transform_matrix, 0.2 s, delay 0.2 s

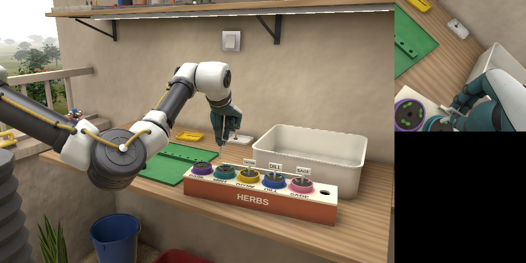R 515 -499 168, -1 0 -100, 100 4 -1, 0, tips 15 39 124, 24 54 126, 6 54 125, -10 42 56, -22 42 51. Base. Camera -286 -814 479, 85 42 -31, 44 -90 -1
matrix: -0.041 0.999 -0.014 0.515 0.999 0.041 0.003 -0.499 0.004 -0.014 -1.000 0.168; gripper: 0.000; thumb: 0.015 0.039 0.124; index: 0.024 0.054 0.126; middle: 0.006 0.054 0.125; ring: -0.010 0.042 0.056; little: -0.022 0.042 0.051
base: 0.000 0.000 0.000

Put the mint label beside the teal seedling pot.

matrix: -0.043 0.999 -0.014 0.505 0.999 0.043 0.005 -0.519 0.005 -0.014 -1.000 0.151; thumb: 0.016 0.047 0.121; index: 0.023 0.049 0.124; middle: 0.005 0.051 0.124; ring: -0.010 0.042 0.057; little: -0.021 0.041 0.051
base: 0.000 0.000 -0.001
